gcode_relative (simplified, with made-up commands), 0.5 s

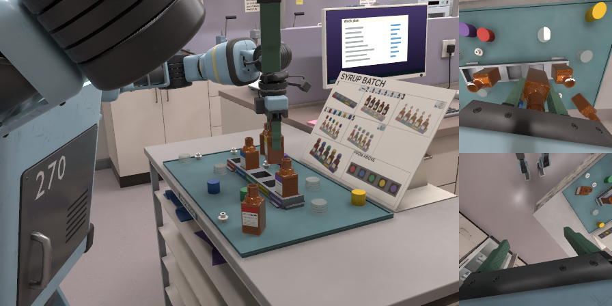R 425 -75 401, 0 0 -100, 0 100 0, 110. L 430 414 141, 0 0 -100, 19 -98 0, 42. Base. Camera 425 -631 457, -10 95 -31, 100 9 -5

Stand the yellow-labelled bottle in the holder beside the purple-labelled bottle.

T2 G91 G1 X-2.8 Y-5.3 Z-34.8 A0.3 B-0.1 C13.2 S32.7
